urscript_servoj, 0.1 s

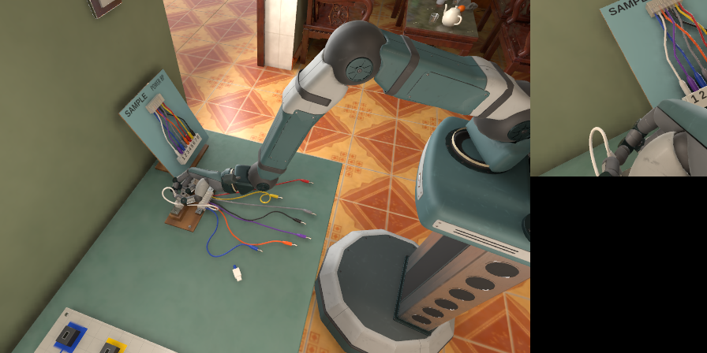R joints -24 65 97 -55 74, 680 315 55, 42 82 -39, 90 -44 4, 0, tips 25 40 106, 19 55 110, 6 45 63. Torso joints 629. Base. Camera 290 618 704, 26 -57 -78, -91 -43 1
servoj([-0.4167, 1.1330, 1.6870, -0.9551, 1.2838])
rq_move(255)
set_thumb([0.025, 0.040, 0.106])
set_index([0.019, 0.055, 0.110])
set_middle([0.006, 0.045, 0.063])
set_torso([0.629])
set_base([0.000, 0.000, 0.0000])

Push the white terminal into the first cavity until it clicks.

servoj([-0.4184, 1.1532, 1.6852, -0.9529, 1.2899])
set_thumb([0.022, 0.063, 0.088])
set_index([0.025, 0.029, 0.087])
set_middle([0.006, 0.045, 0.064])
set_torso([0.628])
set_base([0.000, 0.000, 0.0003])
